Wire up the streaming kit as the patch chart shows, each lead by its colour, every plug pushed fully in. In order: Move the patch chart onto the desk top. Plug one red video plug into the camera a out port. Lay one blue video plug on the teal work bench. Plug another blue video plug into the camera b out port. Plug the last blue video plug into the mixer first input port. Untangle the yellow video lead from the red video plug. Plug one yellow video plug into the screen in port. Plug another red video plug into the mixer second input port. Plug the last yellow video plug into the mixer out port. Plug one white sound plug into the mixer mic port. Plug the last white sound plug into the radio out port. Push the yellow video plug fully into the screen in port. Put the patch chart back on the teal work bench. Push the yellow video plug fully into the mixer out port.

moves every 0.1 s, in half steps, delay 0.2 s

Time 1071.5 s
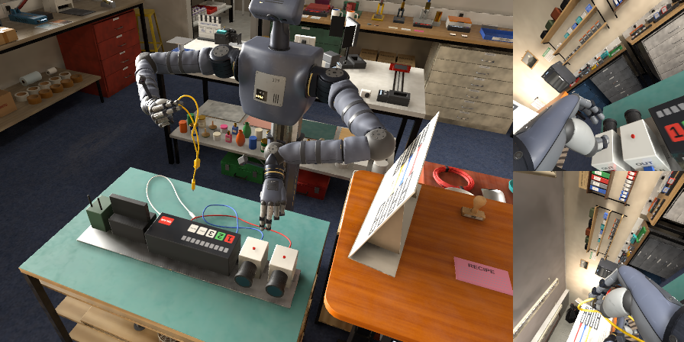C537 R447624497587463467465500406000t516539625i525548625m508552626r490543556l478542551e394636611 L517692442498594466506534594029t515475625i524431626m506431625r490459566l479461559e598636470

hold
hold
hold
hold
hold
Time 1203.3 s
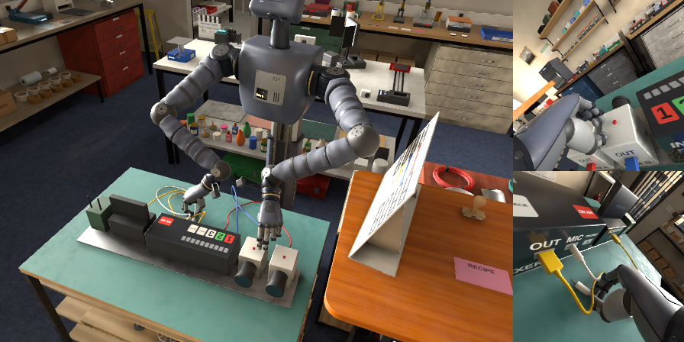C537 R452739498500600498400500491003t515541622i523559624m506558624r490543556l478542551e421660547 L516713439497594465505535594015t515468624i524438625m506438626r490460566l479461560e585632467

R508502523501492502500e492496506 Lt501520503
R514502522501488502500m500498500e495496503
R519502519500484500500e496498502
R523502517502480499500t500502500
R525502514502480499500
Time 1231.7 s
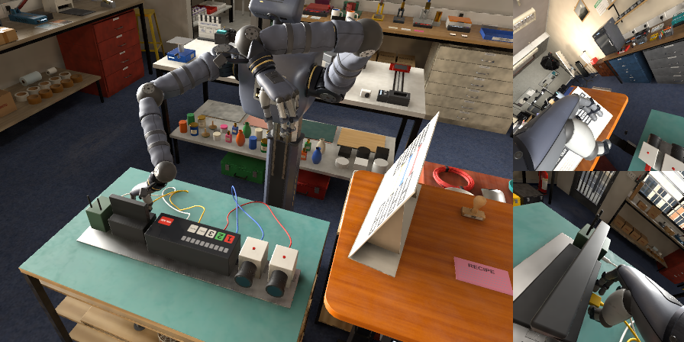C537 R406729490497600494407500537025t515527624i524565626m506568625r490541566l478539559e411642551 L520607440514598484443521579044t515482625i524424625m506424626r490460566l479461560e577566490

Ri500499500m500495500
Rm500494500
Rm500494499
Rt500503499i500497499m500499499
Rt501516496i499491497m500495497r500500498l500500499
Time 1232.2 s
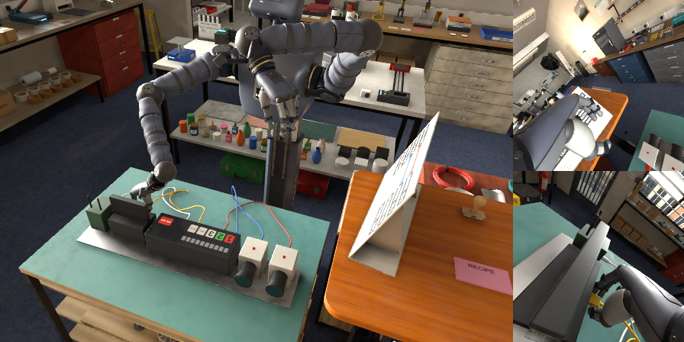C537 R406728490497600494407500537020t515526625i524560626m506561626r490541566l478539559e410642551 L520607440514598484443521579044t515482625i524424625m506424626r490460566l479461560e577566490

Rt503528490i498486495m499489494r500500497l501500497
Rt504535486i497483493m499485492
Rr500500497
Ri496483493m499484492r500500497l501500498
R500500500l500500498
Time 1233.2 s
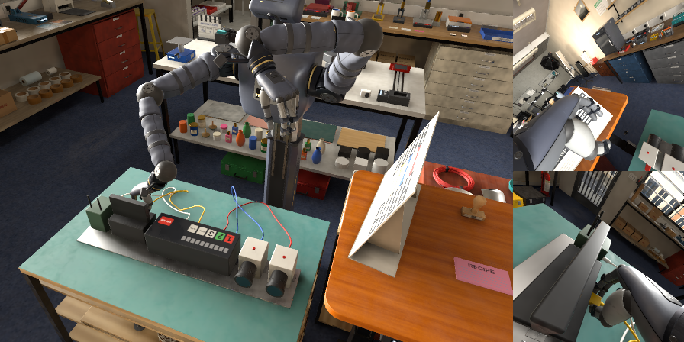C537 R406729490497600493406499535015t514529624i524558625m507559625r490540560l479539554e410642551 L520607440514598484443521579044t515482625i524424625m506424626r490460566l479461560e577566490

R499500480 L501502497
hold
Rt509532487r499501499l500501499
R500500484 L499502494
hold
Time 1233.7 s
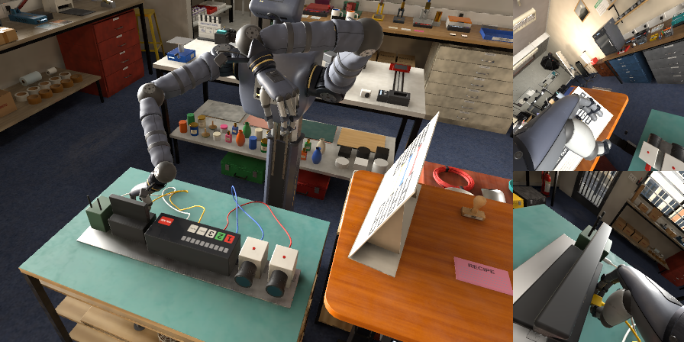C537 R405729489496600493406499535015t512529624i523558625m507560625r490541557l479540552e411643550 L520607441514598484443521579044t515482625i524424625m506424626r490460566l479461560e577566490

hold
R501498481
R503498480
R502498478
R502498478
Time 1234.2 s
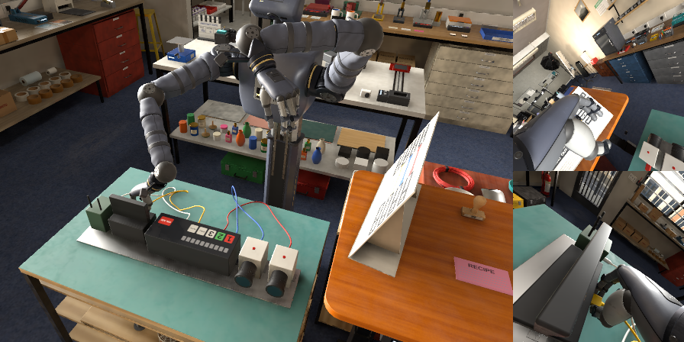C537 R406729489496600493406499535015t513529624i523558625m507560625r490542556l478541551e411643550 L520607441514598484443521579044t515482625i524424625m506424626r490460566l479461560e577566490

Rt506533486m498485492r500501499
hold
hold
hold
hold
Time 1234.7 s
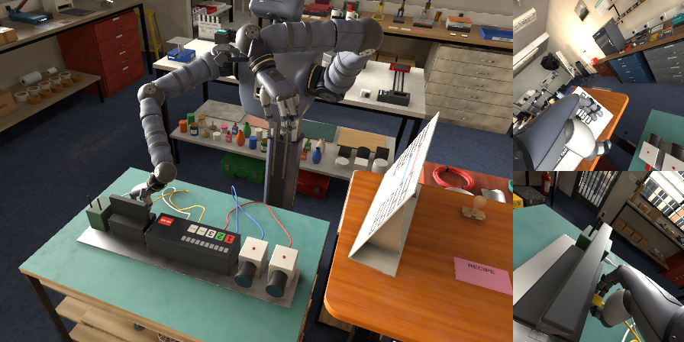C537 R406729489496600494406499535015t512529624i523559625m506560625r490542556l478541551e411643550 L520607441514598484443521579044t515482625i524424625m506424626r490460566l479461560e577566490

R503498489t505525492i498486495m501488495 L497502495
R506498494t502509498i500495498m501496498
R506500494t500499500i500501500m500501500 L499504494
R506496494t499498500i500502500m499502500
R505482497t499496500i499502500m499502500
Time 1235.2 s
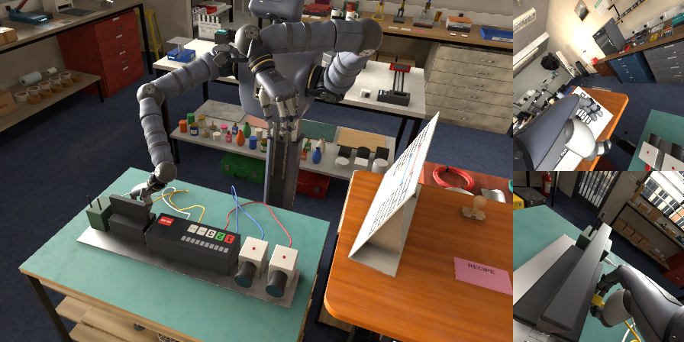C537 R406729489496600493406499535016t512529624i523560626m505561625r490543556l478541551e411643550 L520607441514598484443521579044t515482625i524424625m506424626r490460566l479461560e577566490

R505464502t500495500i499503500m499503500
R506454508t502492500i500511499m500509499r500498504l500500503
R506450515t503495500i501510499m501509499r500499504l500499503
R508440523m502506500r500498507l501498506
R508430532i501501500l500499504
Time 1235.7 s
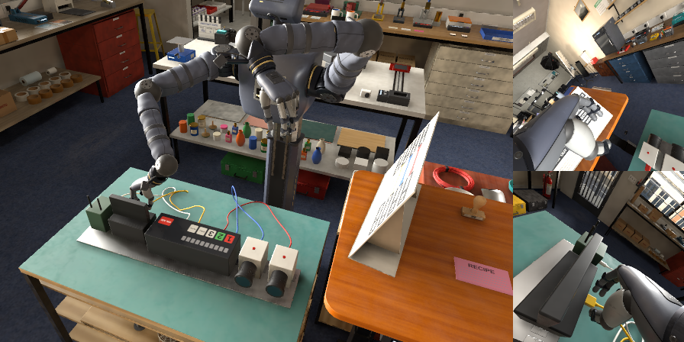C537 R407721489496600492406499534031t512522624i523569626m504569625r490542558l478541552e409639552 L520607440514598484443521579044t515482625i524424625m506424626r490460566l479461560e577566490

R504426546499502498500r500500504l500500503e470456541
R495428559498506496500r500500502l500500502
R482444576497510495500t501500501r500500502
R470462589498512492500r500500502
R462472595497514490500r500500502l501500501
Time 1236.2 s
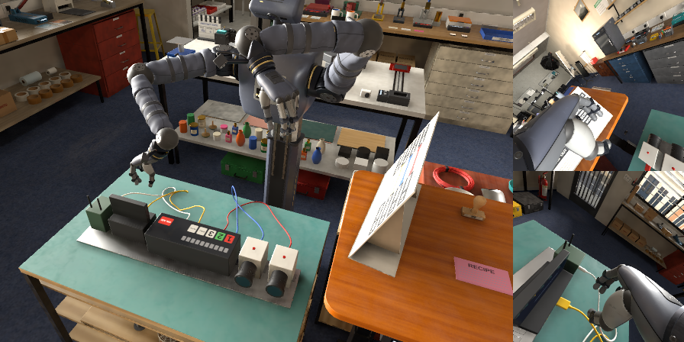C537 R408702502498600490407501537036t514521624i524572625m506572625r490541564l478540558e401629563 L520607440514598484443521579044t515482625i524424625m506424626r490460566l479461560e577566490

R458478600495516491500
R456478601495518491500e480484615
R458478600495518491500l500499501
R458478600495516491500
R459478601495516491500
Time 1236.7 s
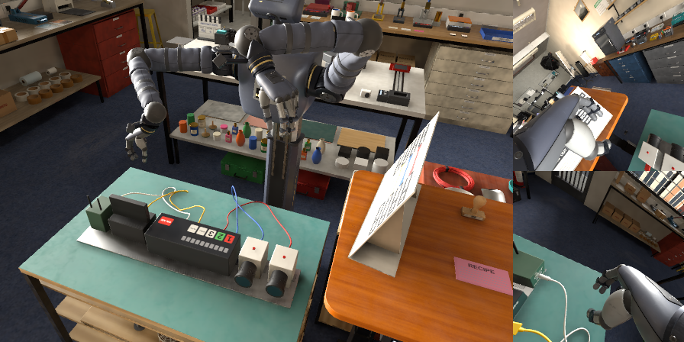C537 R397694529504599485414511550036t515521625i524572625m506572625r490541566l479540559e393625593 L520607440514598484443521579044t515482625i524424625m506424626r490460566l479461560e577566490

R458478600495518491500
R457480598495518491500
R461482591495516491500
R466482580496512493500
R476486561499510494500
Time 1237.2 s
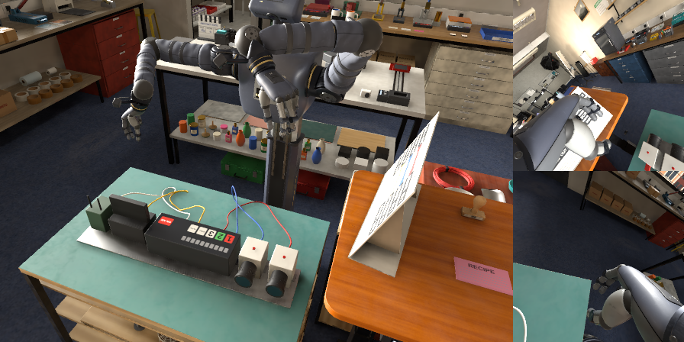C537 R386688556510597479425521562036t515521625i524572625m506572625r490540566l478539560e397625627 L520607440514598484443521579044t515482625i524424625m506424626r490460566l479461560e577566490

R482490543500508496500
R491496521
hold
R500500500
R500500500
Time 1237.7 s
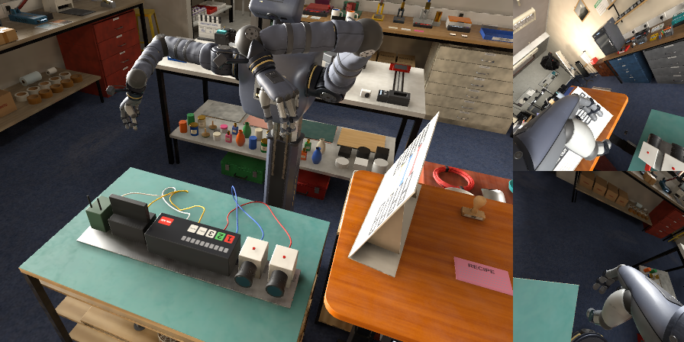C537 R381686569512596476430525567036t515521625i524572625m506572625r490540566l478539560e405626642 L520607440514598484443521579044t515482625i524424625m506424626r490460566l479461560e577566490

B500500501
B500500509
B500500523
L504500498 B500500539
R503498496 B500500551
R504498494 L507500497 B500500561
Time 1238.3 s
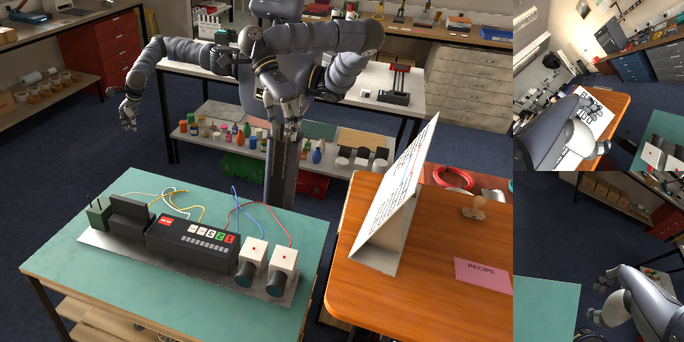C537 R381686564513596477428525565036t515521625i524572625m506572625r490540566l478539560e403626638 L524607440515598484440521577044t515482625i524424625m506424626r490460566l479461560e580566491

L506500500 B500500567
B500500569
B500500566
B500500560
B500500551
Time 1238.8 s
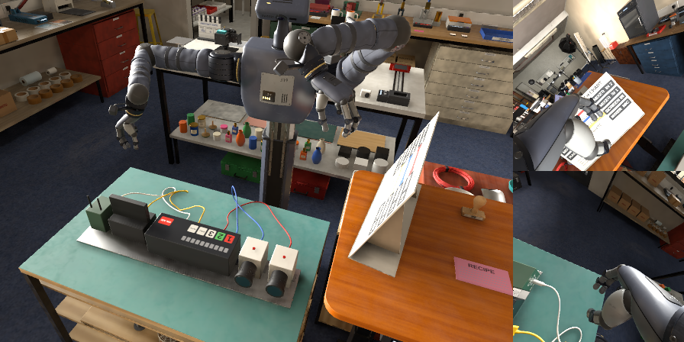C537 R392686529518596481415525546036t515521625i524572625m506572625r490540566l478539560e395626606 L560607442518598488424521562044t515482625i524424625m506424626r490460566l479461560e602566505

L498500500 B500500538
R498500502 B500500523
hold
R496500504 L494498500
hold
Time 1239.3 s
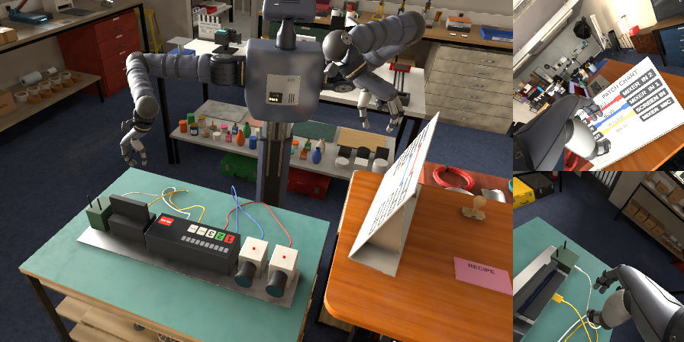C537 R405685506521597484408525531036t515521625i524572625m506572625r490540566l478539560e394626582 L585607449519598491415521548044t515482625i524424625m506424626r490460566l479461560e615566518

L498500500
hold
hold
hold
hold
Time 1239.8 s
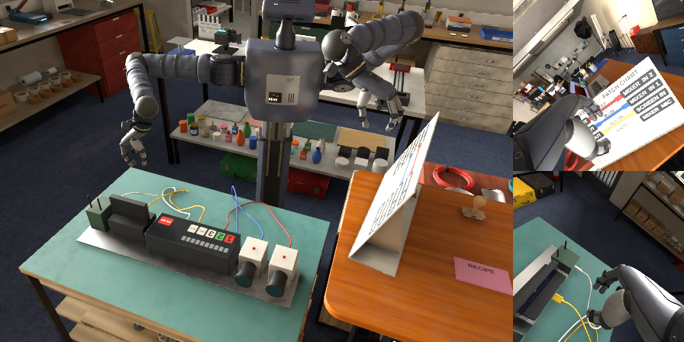C537 R404686506521596484408525531036t515521625i524572625m506572625r490540566l478539560e395626582 L584607449519598491415521548044t515482625i524424625m506424626r490460566l479461560e615566518

hold
E512493
E536480
E560467
E569462
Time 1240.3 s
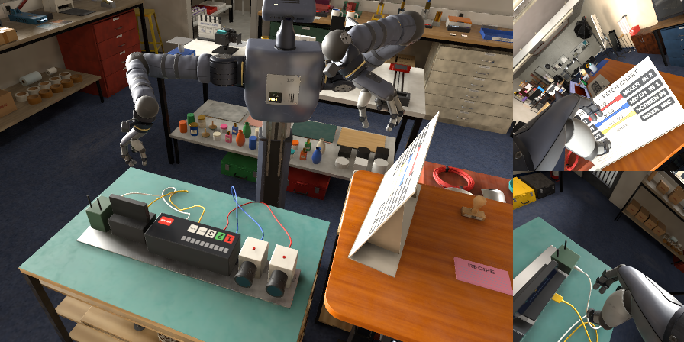C537 R404686506521596484408525531036t515521625i524572625m506572625r490540566l478539560e394626583 L584607449519598491415521548044t515482625i524424625m506424626r490460566l479461560e615566518

E555469
hold
hold
hold
hold
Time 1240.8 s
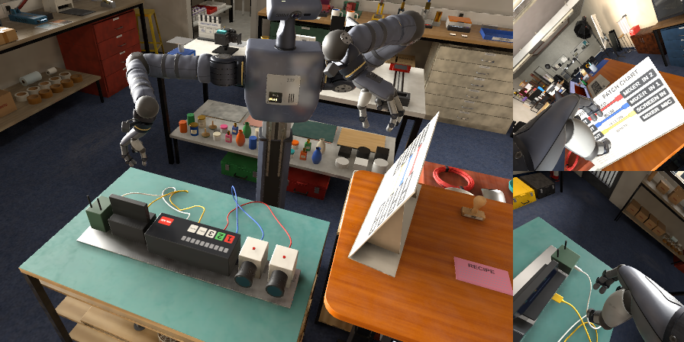C537 R404685506521596484408525531036t515521625i524572625m506572625r490540566l478539560e394626583 L584607449519598491415521548044t515482625i524424625m506424626r490460566l479461560e615566518

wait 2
L502500499
L519496493
L539492486499498502500
L558488478498498501500
L569488473
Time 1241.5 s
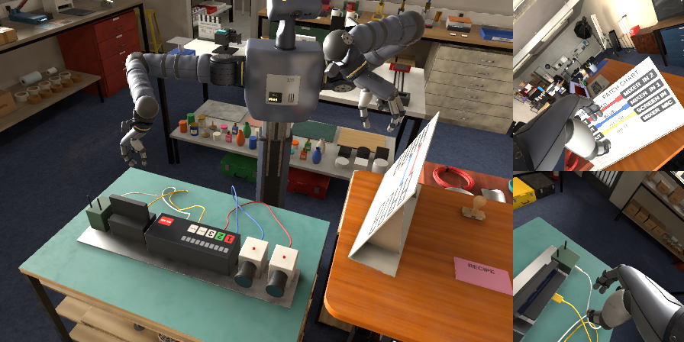C537 R404686506521596484408525531036t515521625i524572625m506572625r490540566l478539560e394626583 L586607448519598491415521548044t515482625i524424625m506424626r490460566l479461560e616566518

L571492473498498501500
L565496474
L556500476501500502500
L547504479504500507500
L533510486507500514500
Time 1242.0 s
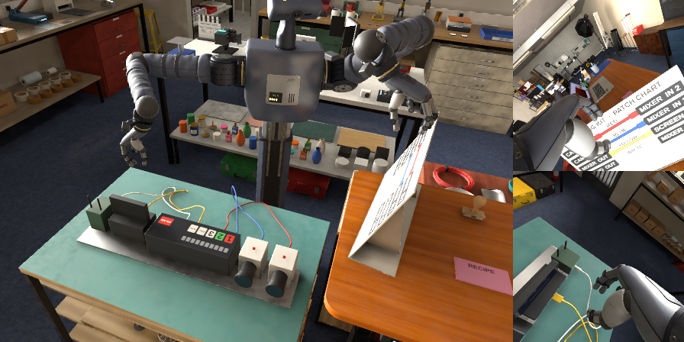C537 R404685506521596484408525531036t515521625i524572625m506572625r490540566l478539560e394626583 L602604442518598490414520546044t515482625i524424625m506424626r490460566l479461560e624569519

L521514491509500519500
L517516492511500522500
L512516493511500522500
L510514494509500519500
L509510496508500517500
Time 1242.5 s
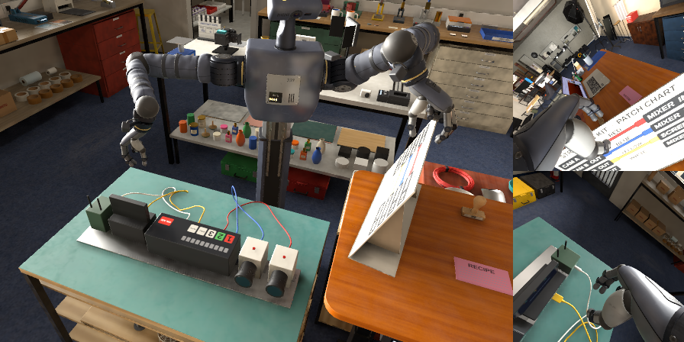C537 R404685506521596484408525531036t515521625i524572625m506572625r490540566l478539560e394626583 L611607437504600498412504547044t515482625i524424625m506424626r490460566l479461560e629574518

L504506499
hold
hold
hold
L500500500
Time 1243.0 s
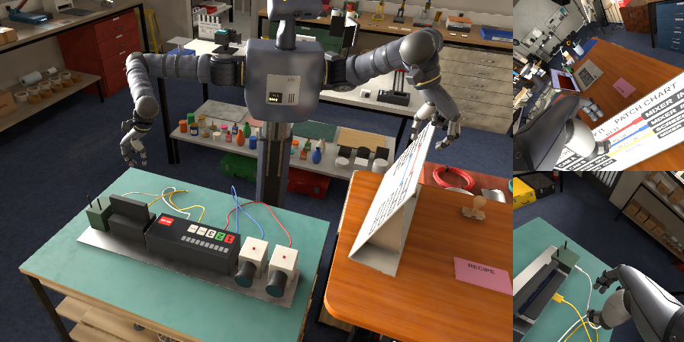C537 R404685506521596484408525531036t515521625i524572625m506572625r490540566l478539560e394626583 L613610436492600504412491547044t515482625i524424625m506424626r490460566l479461560e630577517

L502502501501500502500t500496500i500504501m500505500
L502514501507500512500t500495500
L500526500511500522500t500495500i500505500m500505500
L500530500514500526500t500495500i500507500m500505500
L500528500512500524500t500495500i500507500m500505500
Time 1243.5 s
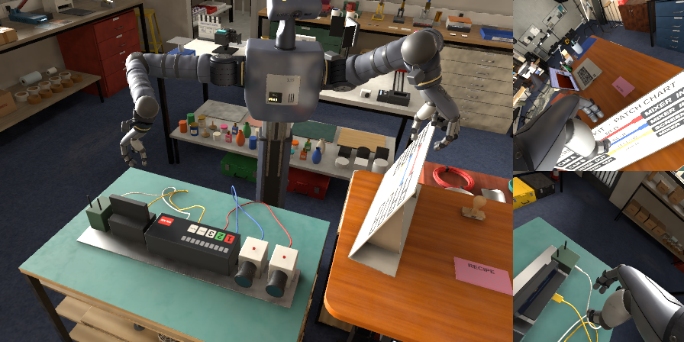C537 R404685506521596484408525531036t515521625i524572625m506572625r490540566l478539560e394626583 L612610437491599505412489547041t515481625i524425626m506426626r490460566l479461560e631577517

L500518500507500514500t500495500i500506500m500505500
Lt500495500i500507500m500506500
Lt500495500i500507500m500505500
Lt500495500i500506500m500506500
Lt500495500i500507500m500506500
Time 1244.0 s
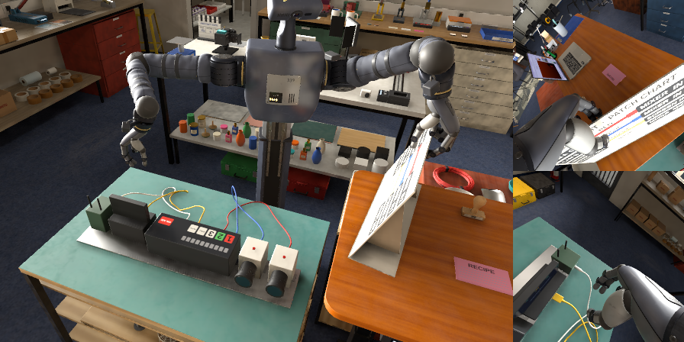C537 R404685506521597484408525531036t515521625i524572625m506572625r490540566l478539560e394626583 L612617437473595514416469545023t515473625i524435626m506434626r490460566l479461560e633582515

Lt500495500i500501500m500506500
Lt500495499i500500499m500506499
Lt500494499m500506499
Lt500495500m500500499
Lm500499500
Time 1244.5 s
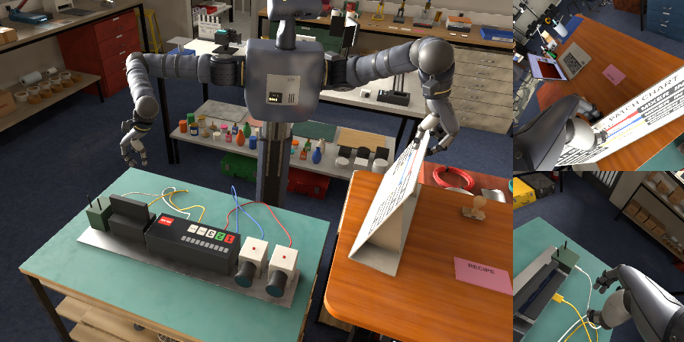C537 R404685506521596484408525531036t515521625i524572625m506572625r490540566l478539560e394626583 L612616437473595514416469545009t515466625i524441626m506443626r490460566l479461560e633582515

Lt500497500
Lt499495500
Lt501489496i499505498m500506497r500500499l500500499
Lt502478490i498511496m499512494r500500497l500500497
Lt504471484i497515494m499517491l501500497
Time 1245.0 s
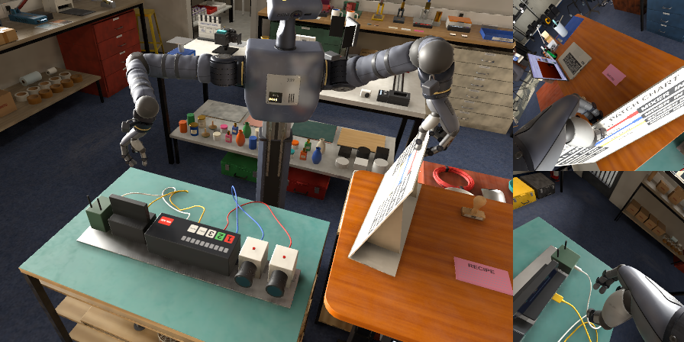C537 R404685506521596484408525531036t515521625i524572625m506572625r490540566l478539560e394626583 L612616437473595514416470545003t515460624i524441625m506443626r490460566l479461560e633582515

Lr500500497
Lm498517491r500500497l501499498
L500494500l500500498
L498476501r500500497l500500498
L493456502500502500500r500500497l500500498
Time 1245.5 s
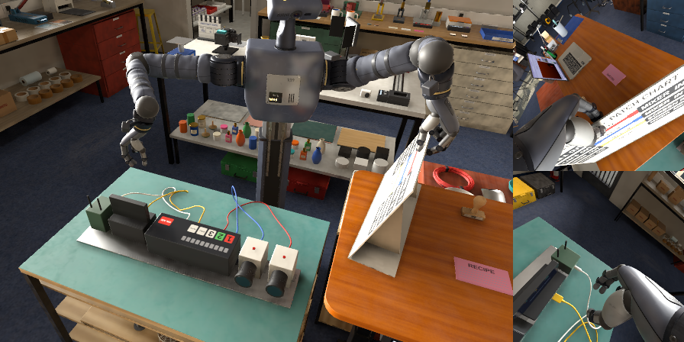C537 R404685506521596484408525531036t515521625i524572625m506572625r490540566l478539560e394626583 L612617437473595514416470545000t516456623i524444624m509444625r490460562l479461556e633582515

L473452509500506500500
L448458515502510501500r500499497l500499498e473476501
L425474519500516500500e475476502
L407490523500520500500e479482501
L402498528499520502500m498515492r499499499l500499499e478486498
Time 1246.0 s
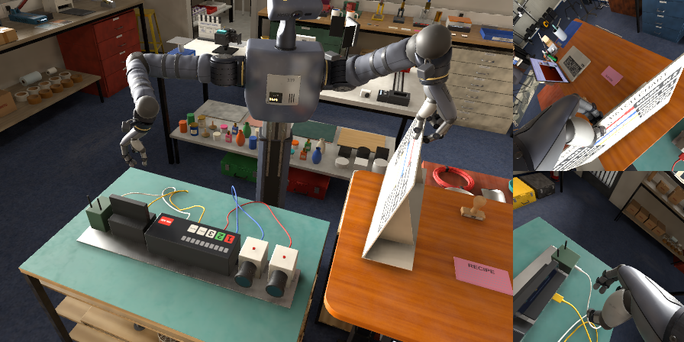C537 R404685506521597484408525531036t515521625i524572625m506572625r490540566l478539560e394626583 L606608439474595516418469548000t516457623i524444624m507445625r490460559l479460553e628578515

L400498527499520502500e472488495
L402500526502522501500e467488491
L400500525502522501500m501514493r500499499l500499499
L400500527500520500500
L400498527499520502500
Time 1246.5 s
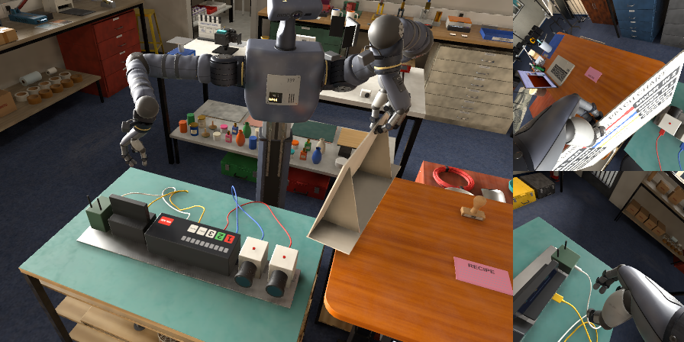C537 R404685506521597484408525531036t515521625i524572625m506572625r490540566l478539560e394626583 L579607446477595520429469564000t516457623i523444624m503446624r490458557l478459552e621573514

L402498526499522502500
L402498526502522501500t502472485i497514495r500499500
L402498526502520501500e440488492
L400498527499520502500
L400498527499520502500
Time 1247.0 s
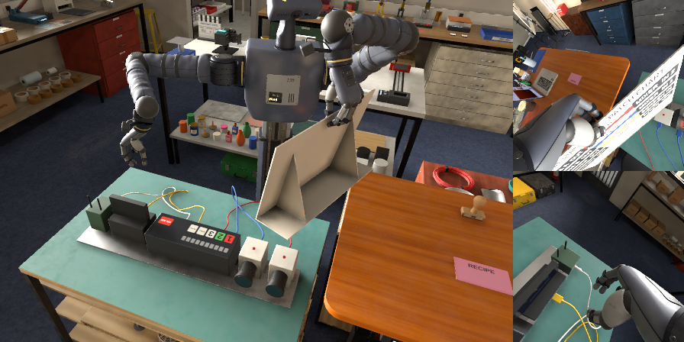C537 R404685506521597484408525531036t515521625i524572625m506572625r490540566l478539560e395626582 L552607453482595525444469577000t516457623i523444624m503446625r490458556l478458551e608571510

L402500526500522500500
L406502527500522500500t502472485i499515493
L412508526499522502500
L422518527501524502500
L435530526502524501500
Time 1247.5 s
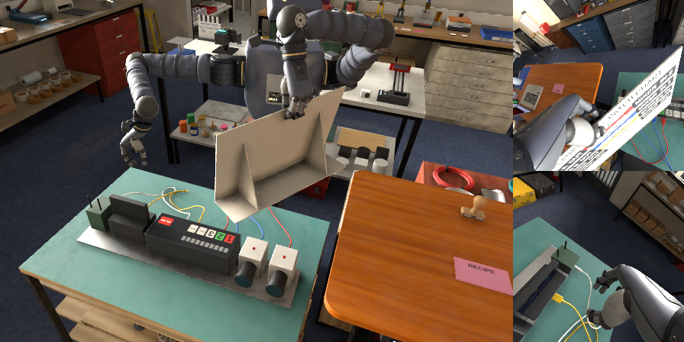C537 R404686506521597484408525531036t515521625i524572625m506572625r490540566l478539560e394626582 L524607461487595528460469586000t515457623i523444625m503446625r490457556l478458551e590570508

L450542526502526501500t501471484i496512495
L462554527504528501500e490514489
L476568527504528501500
L489578526504530501500
L499586527506532502500t501472485i498514494m502514492
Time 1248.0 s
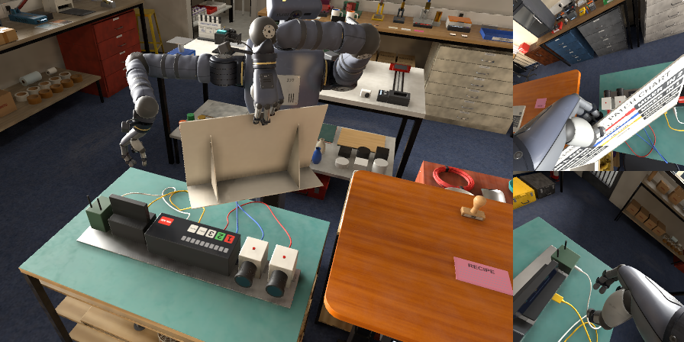C537 R404686506521596484408525531036t515521625i524572625m506572625r490540566l478539560e395626582 L507618468495595532483468593000t515457623i523444624m503446625r490457556l478458551e581573506

L503592528506532500500
L505596526504532499500
L505596526504534499500
L505594528506534500500e514542479
L503592528506532502500e507540481
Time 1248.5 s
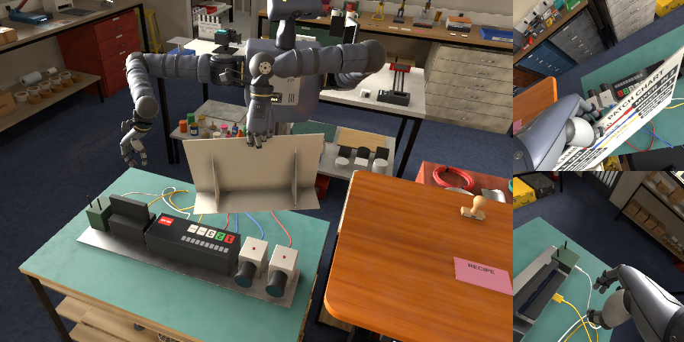C537 R404685506521596484408525531036t515521625i524572625m506572625r490540566l478539560e394626583 L507640475504593536508464593000t514457623i522444625m501447625r490457556l478458551e586583499

L503582521504524501500
L502568515502518501500
L502554509502510501500
L503542505502504501500
L501524502t500471485i499514494m504514492
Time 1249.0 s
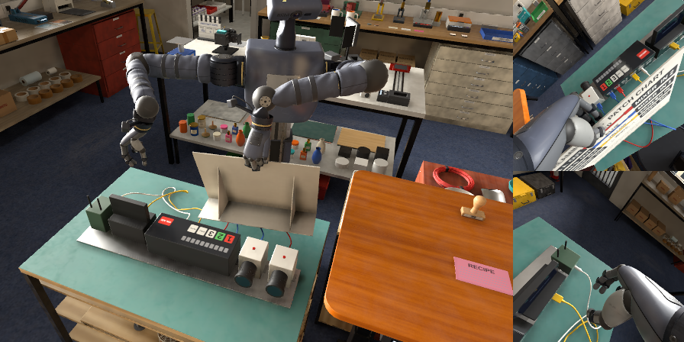C537 R404685506521596484408525531036t515521625i524572625m506572625r490540566l478539560e394626583 L508666482515592537535460585000t514457623i522444624m501447624r490457556l478458551e589594493

hold
L498504499501500498500
Li497513494m502512493
hold
hold
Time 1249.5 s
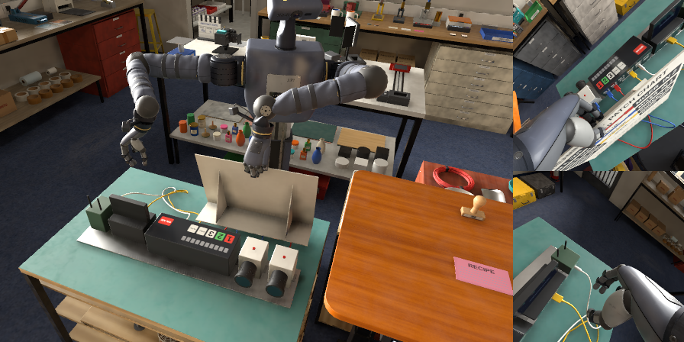C537 R404685506521596484408525531036t515521625i524572625m506572625r490540566l478539560e394626583 L508672483515591537536460584000t514459624i524445624m504447624r490457556l478458551e588598492

L504498509m500511494
L508494517
L509496521
L510500523
L509504521
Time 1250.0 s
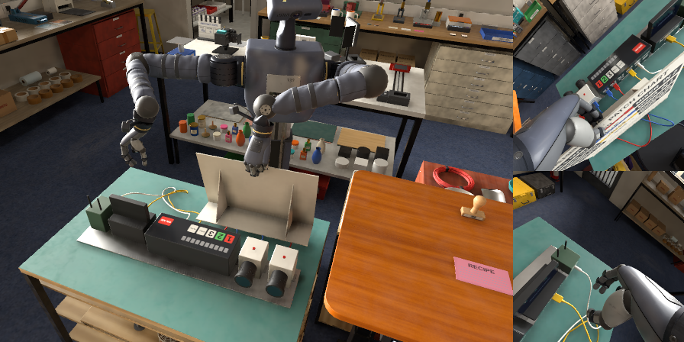C537 R404686506521596484408525531036t515521625i524572625m506572625r490540566l478539560e394626583 L509672485516591537536459584000t514458624i522445624m505447624r490457556l478458551e589597493

L507508519
L506512516
L505516512
L504520507
L503520505
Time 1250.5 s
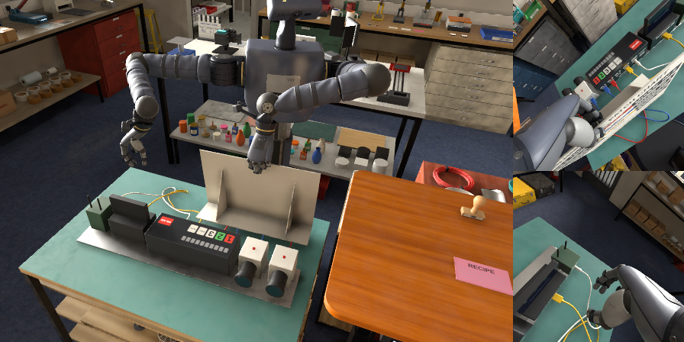C537 R404685506521596484408525531036t515521625i524572625m506572625r490540566l478539560e394626583 L511673490516592537536460584000t514459624i522445624m504446625r490457556l478458551e591596493

L501516504
L499512502
L499510502
hold
hold
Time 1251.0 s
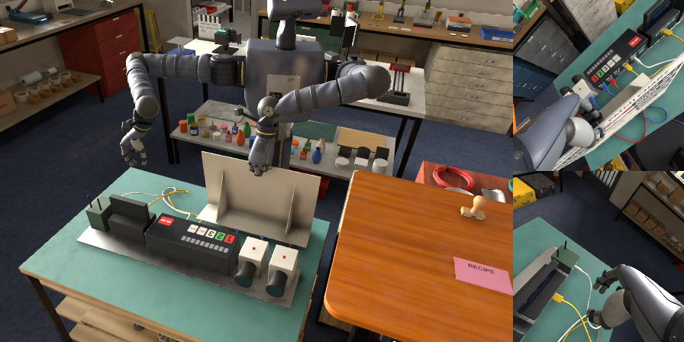C537 R404685506521596484408525531036t515521625i524572625m506572625r490540566l478539560e395626582 L512677491515592537536460584000t513459624i522446624m504447624r490457556l478458551e591598492

L499506502t499484494i500506498m501506498
L499504502t500501500i500501500m500501500
L499502504t500501500i500498500m500498500
L499500504t500502500i500497500m499497500
L499498502t500502499i500495500m499495500
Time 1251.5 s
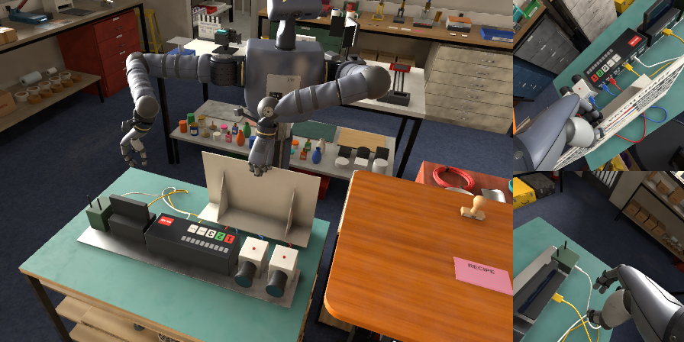C537 R404685506521596484408525531036t515521625i524572625m506572625r490540566l478539560e395626582 L512677491516592537536460584000t514460624i522446624m505447625r490457556l478458551e591598492

L499496502t501509500i500491501m500491501r500501502l500501501
L501496502t501520500i500482502m501483501r500500504l501502505
Lt501522500i501480502m502481501r500501504l500502503
L502498501t501515500i501487501r500502507l501502505
Lm501492500l500501504
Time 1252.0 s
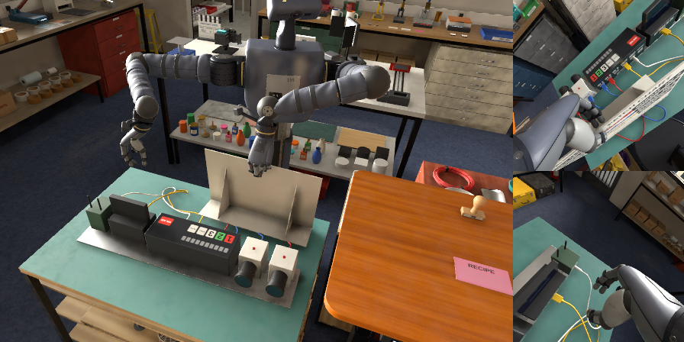C537 R404685506521596484408525531036t515521625i524572625m506572625r490540566l478539560e394626583 L512677492516591538536459584019t514470624i522435625m504436625r490458558l478459552e591598492

L499500502l501501504
L499500502r500500502
Ll500500502
Lr500500501l500500501
L500496500
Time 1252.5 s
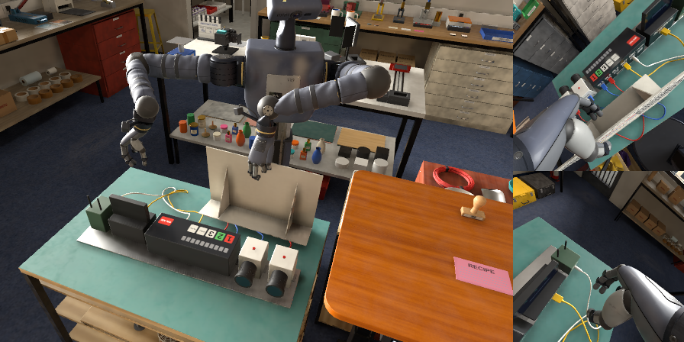C537 R404685506521596484408525531036t515521625i524572625m506572625r490540566l478539560e394626583 L512677492516591538536459584048t515485624i523422626m506422626r490460565l479461558e591597492

L501476498
L503454497
L510436492e517464515
L523424485
L549428472
L571440459500500500500
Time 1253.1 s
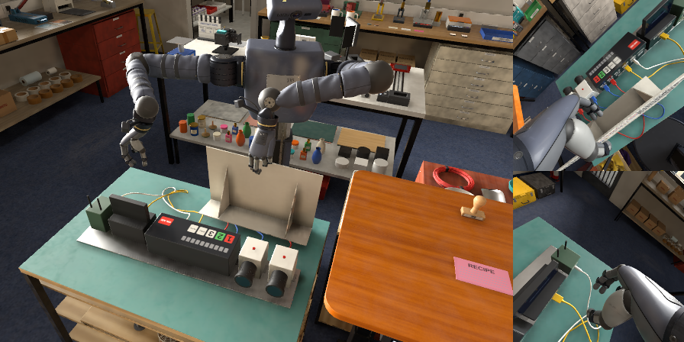C537 R404686506521596484408525531036t515521625i524572625m506572625r490540566l478539560e394626583 L513668491516591538536459584049t515485624i523422626m506421626r490460566l478461559e593593494

L578450457
L573454459
L556464469
L537476479
L517488490
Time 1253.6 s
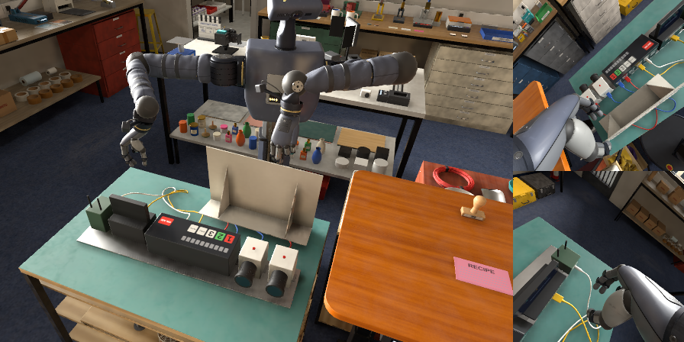C537 R404685506521596484408525531036t515521625i524572625m506572625r490540566l478539560e394626583 L530651481515591537536460584049t515485624i523422626m506421626r490460566l478461559e611589499

L505496497
hold
hold
R519506491500498500500t500504500i500499500m500499500
R541514478500494500500t501510498i499495499m500496499r500500498l501501498
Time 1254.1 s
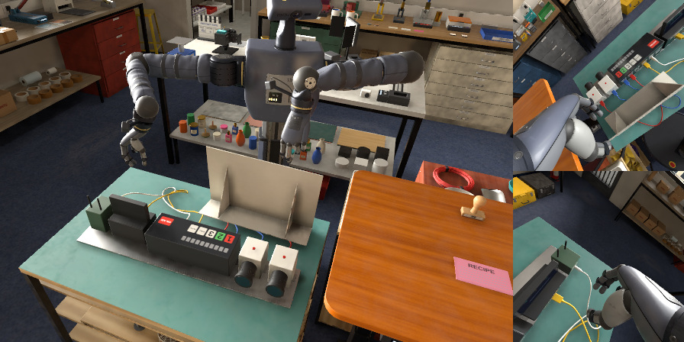C537 R404686506521596484408525531036t515521625i524572625m506572625r490540566l478539560e394626583 L535648478516591537536459584049t515485624i523422626m506421626r490460566l478461559e615589501

R558522468501490502500t500505499i500498500m500498500r500500499l501500500
R570526461501490502500t500499500r500499500
R575528458501490502500r500500501l500500501
R577528460501490502500
R577528460500488500500t500499500
